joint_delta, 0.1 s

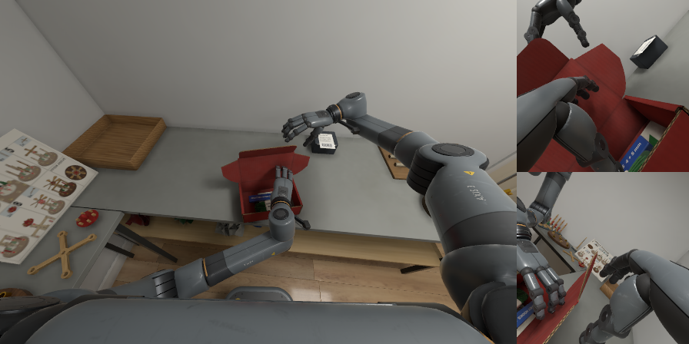R joints 68 44 -83 39 -14 89 64, 620 -134 1040, -9 53 -84, -26 80 54, 87, tips 17 -5 124, 28 98 125, 6 98 125, -17 99 121. L joints 12 8 -63 91 -52 -63 69, 505 -81 883, 53 9 -85, -84 21 -50, 96, tips 16 30 112, 31 -124 111, 6 -126 113, -20 -127 107. Torso joints 721. Base. Head 1 52. Camera 126 1 1469, 62 1 -78, 2 -100 0

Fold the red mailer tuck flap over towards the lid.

R505485494482487559442501t500499500i500500500m500500500r500500500 L499500502503507500494500t501503496i500499499m500499499r499496496 B500500500
